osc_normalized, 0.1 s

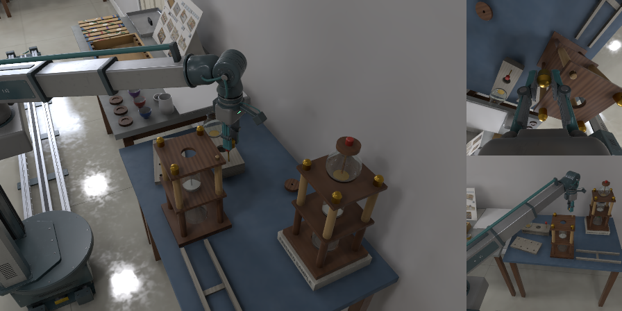R 672 -594 320, 0 1 -100, -88 -47 -1, 22. Camera 297 -1339 1011, 34 66 -67, 89 -46 -1

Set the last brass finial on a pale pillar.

[-0.055, -0.014, -0.006, 0.000, 0.000, 0.000, 0.74]
